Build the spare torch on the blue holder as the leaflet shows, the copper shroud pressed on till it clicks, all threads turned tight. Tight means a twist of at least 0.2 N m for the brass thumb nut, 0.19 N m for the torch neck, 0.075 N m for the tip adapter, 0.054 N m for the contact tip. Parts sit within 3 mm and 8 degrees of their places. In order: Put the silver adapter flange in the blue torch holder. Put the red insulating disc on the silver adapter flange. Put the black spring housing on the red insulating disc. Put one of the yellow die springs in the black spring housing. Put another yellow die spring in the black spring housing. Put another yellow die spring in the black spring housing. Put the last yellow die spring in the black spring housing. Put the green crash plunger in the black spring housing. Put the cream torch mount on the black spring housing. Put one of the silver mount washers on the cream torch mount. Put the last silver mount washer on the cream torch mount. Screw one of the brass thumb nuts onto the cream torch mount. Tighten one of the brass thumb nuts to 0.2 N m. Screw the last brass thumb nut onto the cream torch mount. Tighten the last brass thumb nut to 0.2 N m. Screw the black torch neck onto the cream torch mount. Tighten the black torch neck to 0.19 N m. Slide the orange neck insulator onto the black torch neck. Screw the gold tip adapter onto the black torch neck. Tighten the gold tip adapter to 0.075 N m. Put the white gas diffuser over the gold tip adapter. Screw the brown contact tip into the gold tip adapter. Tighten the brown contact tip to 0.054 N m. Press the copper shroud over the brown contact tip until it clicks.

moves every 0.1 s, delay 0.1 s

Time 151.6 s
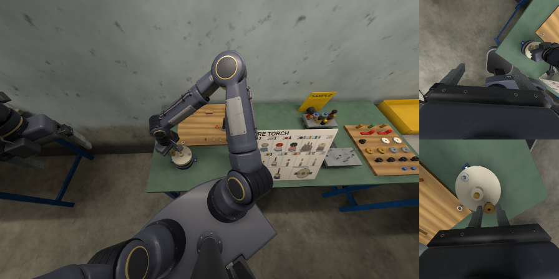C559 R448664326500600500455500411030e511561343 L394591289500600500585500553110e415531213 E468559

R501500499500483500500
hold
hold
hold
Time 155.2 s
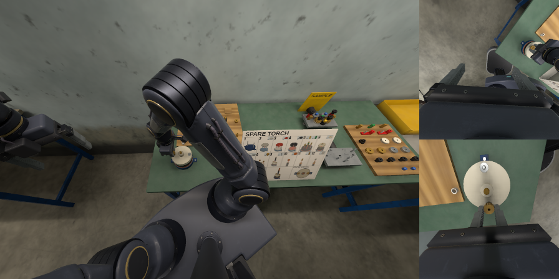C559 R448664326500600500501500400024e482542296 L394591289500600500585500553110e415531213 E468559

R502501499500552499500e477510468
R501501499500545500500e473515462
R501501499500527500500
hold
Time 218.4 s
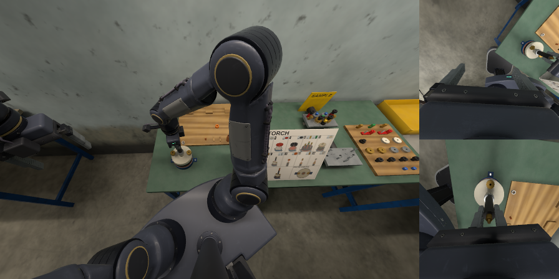C559 R458644326500600500478500598022e510531301 L394590289500600500585500553110e415531213 E468559

R502500499500559500500
R502500499500559500500
R502500499500559500500e485500480
R502500499500560500500
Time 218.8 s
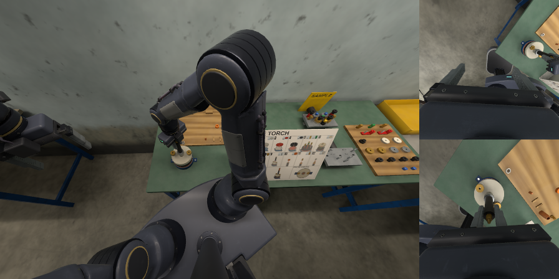C559 R458644326500600500559500581022e505531294 L394591289500600500585500553110e415531213 E468559

R502500499500559500500
R502500499500560500500
R502500499500559500500
R502500499500559500500
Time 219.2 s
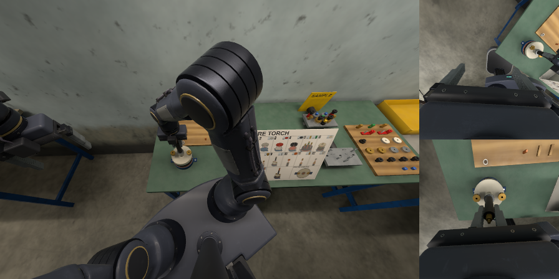C559 R458644326500600500600500496022e499531286 L394590289500600500585500553110e415531213 E468559

R502500499500560500500e478508475
R502500499500561500500
R502500499500560499500
R502500499500560499500
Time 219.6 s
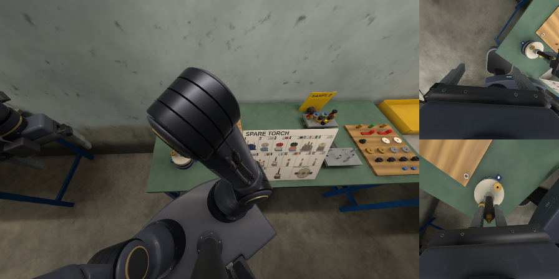C559 R458644327500600500562500422022e491534276 L394591289500600500585500553110e415531213 E468559

R502500499500560499500
R503500499500560499500
R503500499500558499500
R503500499500560499500
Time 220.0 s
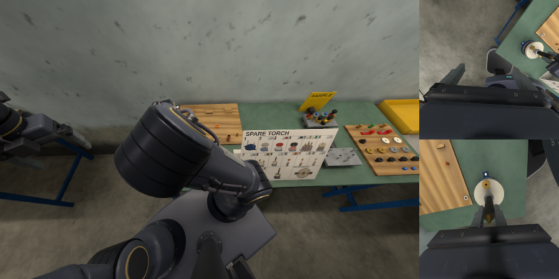C559 R458644327499600500481500402022e482540267 L394590289500600500585500553110e415531213 E468559

R503500499500559499500
R503500499500554499500e476525481
R503500499500548499500e472532480
R502500499500530499500e478526485
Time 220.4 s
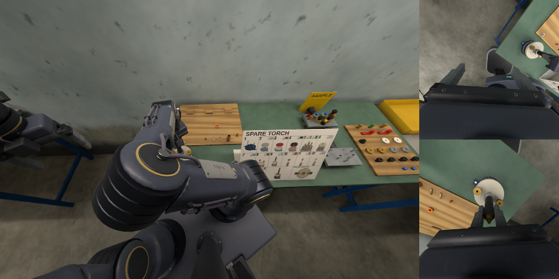C559 R458644327499600500415500447022e472549259 L394591289500600500585500553110e415531213 E468559

hold
hold
hold
R503500499500500499510
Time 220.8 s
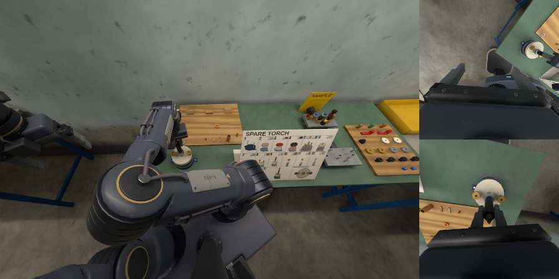C559 R458644327500600500404500471022e467555255 L394591289500600500585500553110e415531213 E468559

R503500499500500500506
hold
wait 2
R500499500500500500500
R500500500500497500500
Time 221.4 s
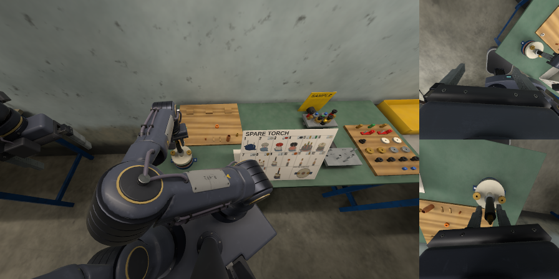C559 R459644326500600500404500471030e467555255 L394591289500600500585500553110e415531213 E468559

R501500500500483500500
R502500500500466500500
R502499500500454500500
R501499500500446500500e518481513
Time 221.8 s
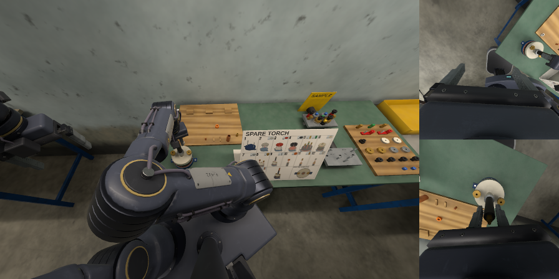C559 R459644327500600500414500449028e469552257 L394591289500600500585500553110e415531214 E468559

R501499499500443500500
R501499499500443500500
R501499500500443500500
R502499500500443500500
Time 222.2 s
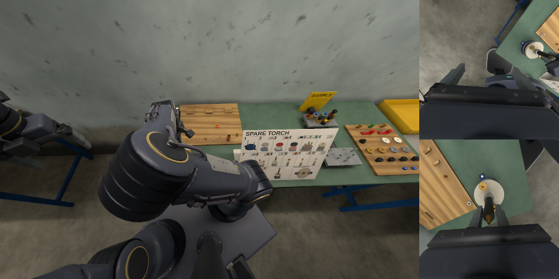C559 R458644326500600500468500405028e478543263 L394590289500600500585500553110e415531213 E468559

R501499500500443500500
R501500499500444500500e519486521
R501500499500443501500
R501499499500444500500
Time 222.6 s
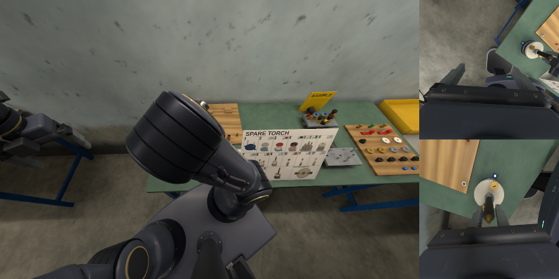C559 R458644327500600500558500419028e487536272 L394590289500600500585500553110e415531213 E468559

R501499500500443500500
R501499500500443500500e517494521
R502499500500443500500
R501499499500443500500
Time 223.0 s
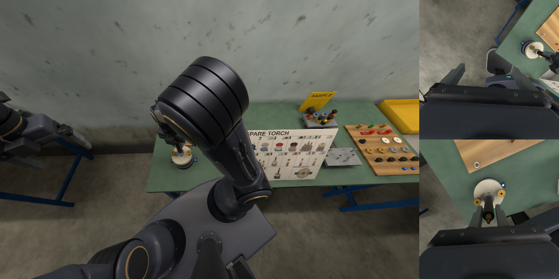C559 R458644327500600500599500487028e495532282 L394591289500600500585500553110e415531213 E468559

R501499499500443500500
R501500500500444500500
R501500500500443500500
R501499500500443500500e511500516
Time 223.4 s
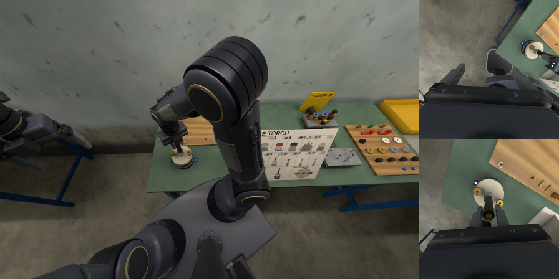C559 R459644326500600500576500565028e502531291 L394591289500600500585500553110e415531213 E468559

R501499499500444500500
R501499499500443500500
R501500499500443500500
R501500500500443500500
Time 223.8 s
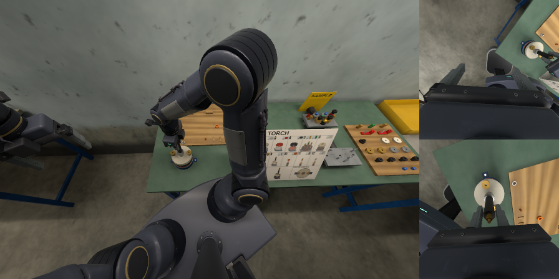C559 R459644326500600500502500600028e507531298 L394591289500600500585500553110e415531213 E468559

R501499500500443500500
R501499499500444500500
R501499499501443500500e507503510
R501500499501443500500
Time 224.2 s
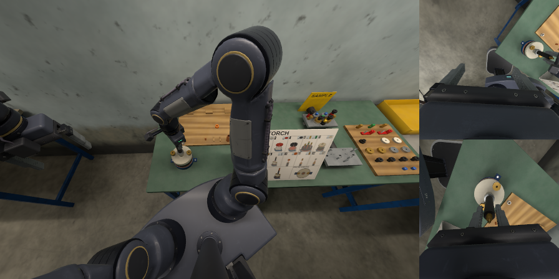C559 R458644326500600500428500569028e512532304 L394591289500600500585500553110e415531213 E468559

R501500499500448500500
R501499499500455500483
R501499500500473500500
hold
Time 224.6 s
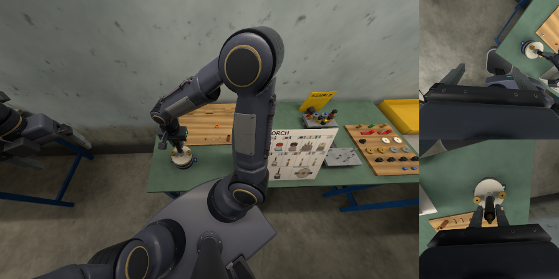C559 R459644326500600500400500507028e515533309 L394590289500600500585500553110e415531213 E468559

hold
hold
hold
hold
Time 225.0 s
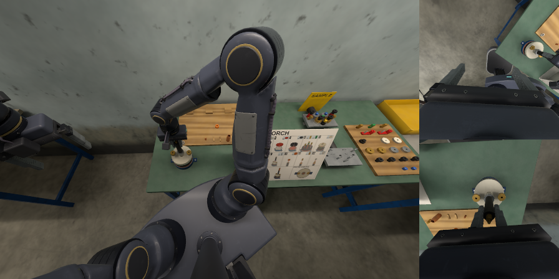C559 R458644326500600500400500491022e515534309 L394590289500600500585500553110e415531213 E468559

hold
R502500499500518500500
R502500499500538500500
R502500499500551500500e491496487
R502500499500556500500
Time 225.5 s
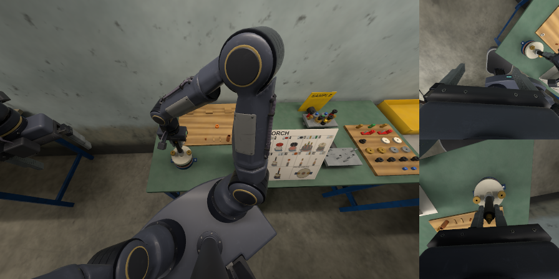C559 R458644326500600500402500517022e514533308 L394590289500600500585500553110e415531213 E468559

R502500499500560500500
R502500499500560500500
R502500499500561500500
R502500499500562500500e488498483
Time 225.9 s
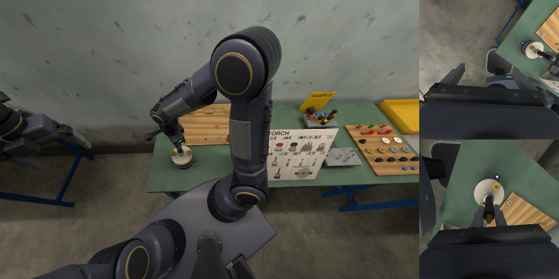C559 R458644326500600500437500578022e510532302 L394591289500600500585500553110e415531213 E468559

R502500499500561500500
R502500499500560500500
R502500499500560500500
R502500499500561500500e485500479
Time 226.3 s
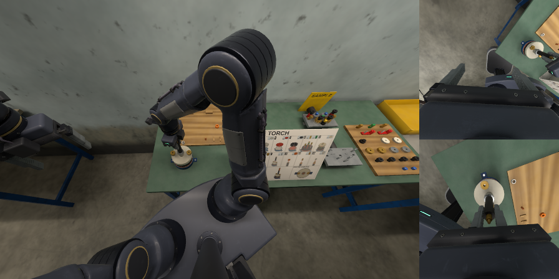C559 R458644326500600500530500595022e506531296 L394590289500600500585500553110e415531213 E468559

R502500499500562500500
R502500499500561500500
R502500499500561500500
R502500499500561500500
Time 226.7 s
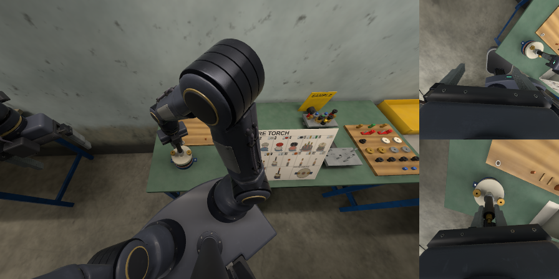C559 R458644327500600500593500538022e500531287 L394590289500600500585500553110e415531213 E468559

R502500499500560500500e479506475
R502500499500561500500
R502500499501562500500
R502500499500560499500
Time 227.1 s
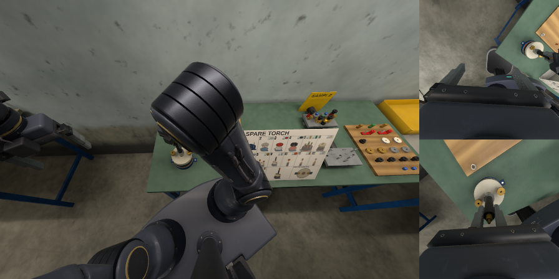C559 R458644327500600499588500453022e492534278 L394590289500600500585500553110e415531213 E468559

R503500499500559499500
R503500499500560499500
R503500499500562499500
R503500499500560499500
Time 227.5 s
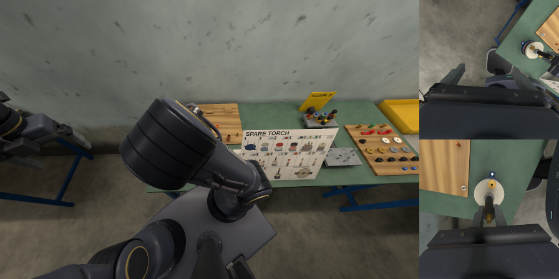C559 R458644327499600500521500402022e483539269 L394590289500600500585500553110e415531213 E468559

R503500499500556499500e475523478
R503500499500548499500
R502500499500530499500
hold
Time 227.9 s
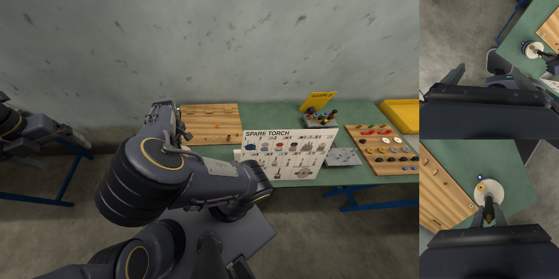C559 R459644327499600500446500416022e474547260 L394590289500600500585500553110e415531213 E468559

R502500499500504500500
hold
R502500500500502500510
R502500500500502500509
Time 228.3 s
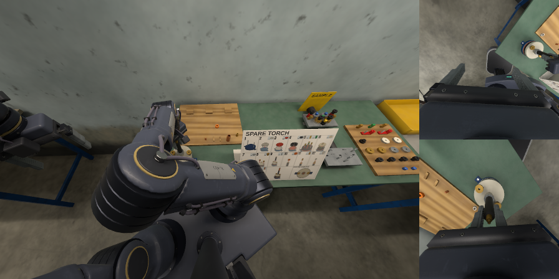C559 R458644327500600500438500422022e473548259 L394590289500600500585500553110e415531213 E468559

hold
hold
hold
hold
R501499499500500500500
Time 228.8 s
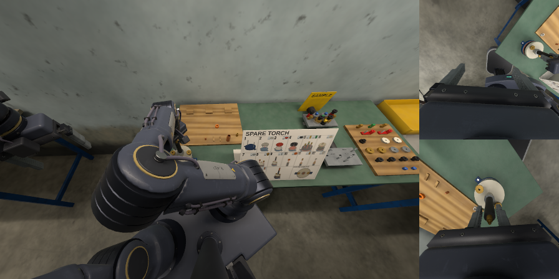C559 R459644327500600500437500423031e473548259 L394590289500600500585500553110e415531213 E468559

hold
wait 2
R501486500
R501472500
R501467499
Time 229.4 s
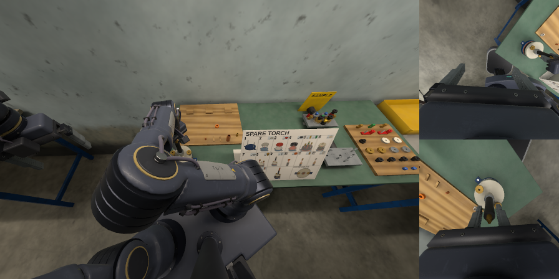C559 R459642327500600500437500422031e474548259 L394590289500600500585500553110e415531213 E468559

R502468500500499500500
R504471503500495500500
R508476507500490500500
R517488517500483500500
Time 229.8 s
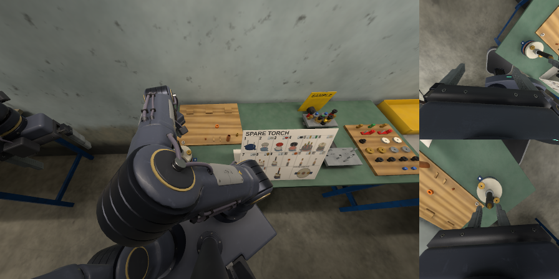C559 R459629327500600500439500421031e480543256 L394590289500600500585500553110e415531214 E468559

R526502528500475500505
R532517536500464500500
R535527539500455500500
R535530539500451500500
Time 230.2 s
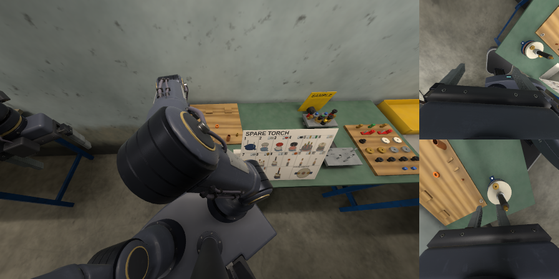C559 R468629338500600500472500404033e485537269 L394590289500600500585500553110e415531214 E468559

R534529537500450500500
R532528535501450500500e518500553
R531527535501450500500e518504551
R532527535501450500500e520508551
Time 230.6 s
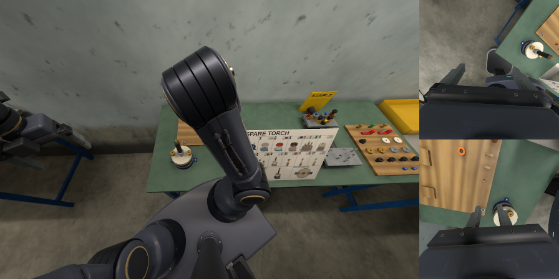C559 R481641352500600499535499406036e493535294 L394590289500600500585500553110e415531213 E468559

R533529537500450500500e522512552
R536532540500450500500e523518553
R537534540500453501500e523523552
R534539537500461501500e519528550
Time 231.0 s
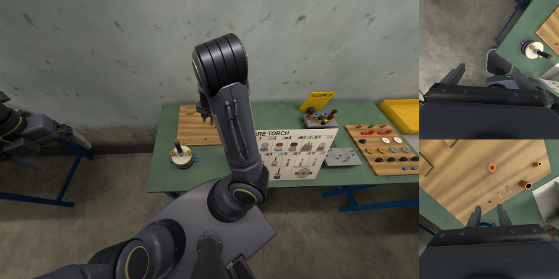C559 R495655370501600500592499461036e502540316 L394590289500600500585500553110e415531213 E468559

R528542531501472500500e514530544
R519540520501485500500
R511534510
R504524503
